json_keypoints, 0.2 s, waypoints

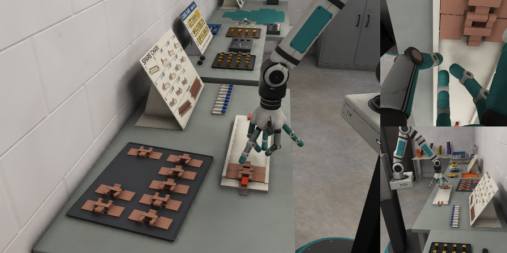R 434 -25 61, 3 3 -100, 35 -94 -2, 17, tips 0 -16 145, 110 -36 131, 10 14 146, -10 13 145, -110 -36 132. Base. Camera 764 912 703, -9 -86 -50, -99 11 -2
{"arm": {"points": [430.4, -29.3, 180.5, 427.8, -8.3, 61.0, 440.8, -42.6, 60.3], "thumb": [0.0, -15.5, 145.4], "index": [110.2, -36.2, 131.2], "middle": [10.2, 13.8, 145.5], "ring": [-9.6, 13.2, 145.4], "little": [-110.4, -35.9, 131.6]}, "base": [0.0, 0.0, 0.000]}

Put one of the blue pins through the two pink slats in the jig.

{"arm": {"points": [453.2, -202.5, 173.2, 460.4, -184.9, 53.3, 455.4, -221.7, 53.3], "thumb": [0.0, -16.5, 146.8], "index": [112.9, -36.8, 128.8], "middle": [10.3, 13.6, 146.0], "ring": [-10.2, 13.7, 146.7], "little": [-113.3, -37.1, 128.7]}, "base": [-0.5, 0.8, 0.000]}
